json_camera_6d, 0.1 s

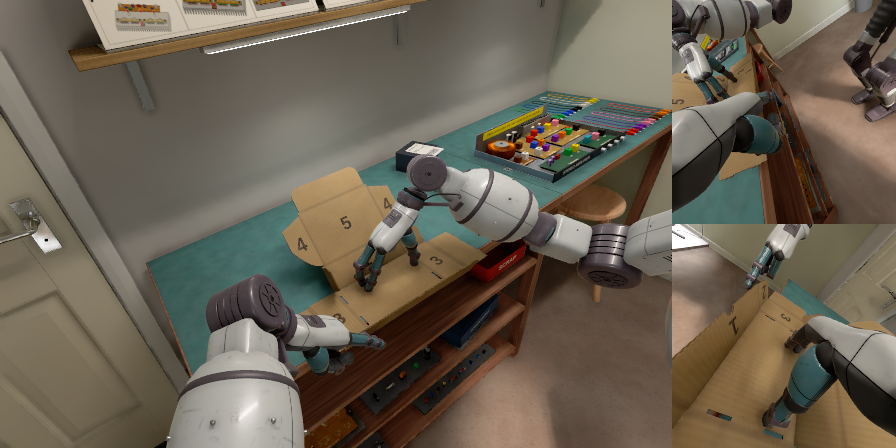R 134 116 894, 9 82 56, -86 35 -37, 119, tips 22 -12 151, 30 130 154, 6 131 154. L -18 283 674, 2 87 50, -78 33 -54, 0, tips 35 -100 109, 42 -175 122, 8 -50 80. Base. Camera 1431, -11 -82 -56
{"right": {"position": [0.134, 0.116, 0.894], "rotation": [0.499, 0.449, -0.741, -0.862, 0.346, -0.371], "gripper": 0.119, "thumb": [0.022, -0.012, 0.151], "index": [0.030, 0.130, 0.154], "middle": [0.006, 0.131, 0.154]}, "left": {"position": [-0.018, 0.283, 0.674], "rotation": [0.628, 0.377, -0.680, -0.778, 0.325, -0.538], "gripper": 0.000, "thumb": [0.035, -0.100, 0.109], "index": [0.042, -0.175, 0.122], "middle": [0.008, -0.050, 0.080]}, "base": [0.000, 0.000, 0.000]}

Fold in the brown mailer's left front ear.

{"right": {"position": [0.136, 0.125, 0.900], "rotation": [0.498, 0.442, -0.746, -0.859, 0.367, -0.356], "gripper": 0.107, "thumb": [0.024, -0.007, 0.152], "index": [0.030, 0.129, 0.153], "middle": [0.006, 0.130, 0.155]}, "left": {"position": [-0.047, 0.299, 0.666], "rotation": [0.580, 0.398, -0.711, -0.815, 0.296, -0.499], "gripper": 0.000, "thumb": [0.035, -0.100, 0.109], "index": [0.041, -0.176, 0.121], "middle": [0.008, -0.049, 0.081]}, "base": [0.000, 0.000, 0.000]}
